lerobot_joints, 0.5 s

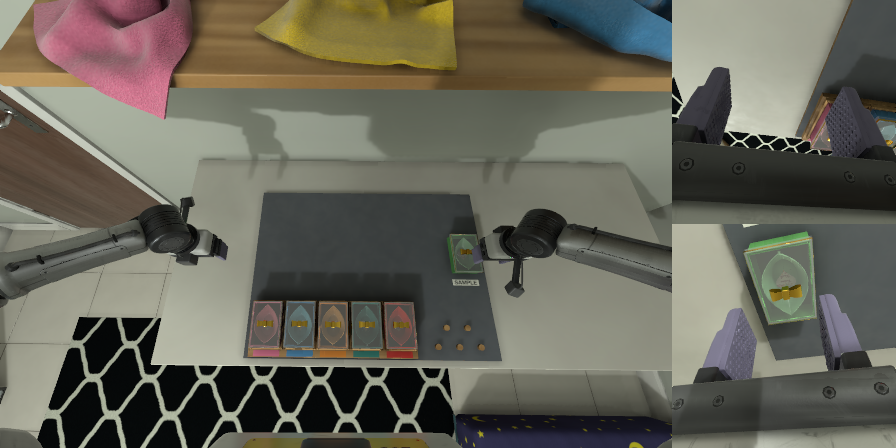R joints 85 70 -123 113 71 -56 -130, 386 -394 166, 0 0 -100, 1 100 0, 54. L joints 68 66 -102 116 66 -66 56, 393 336 167, 0 0 -100, 0 -100 0, 80. Torso joints 499. Base. Head 0 69. Camera 216 0 822, 36 0 -93, 0 -100 0
{"right_j1.pos": 85.1, "right_j2.pos": 70.1, "right_j3.pos": -123.3, "right_j4.pos": 113.3, "right_j5.pos": 71.3, "right_j6.pos": -56.4, "right_j7.pos": -130.0, "right_grip.pos": 57, "left_j1.pos": 68.4, "left_j2.pos": 65.6, "left_j3.pos": -102.3, "left_j4.pos": 115.8, "left_j5.pos": 66.4, "left_j6.pos": -66.1, "left_j7.pos": 56.0, "left_grip.pos": 85, "t1.pos": 499.2, "forward.pos": 0.0, "left.pos": 0.0, "turn_left.pos": 0.0, "pan.pos": 0.1, "tilt.pos": 68.7}

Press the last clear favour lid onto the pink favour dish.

{"done": true}
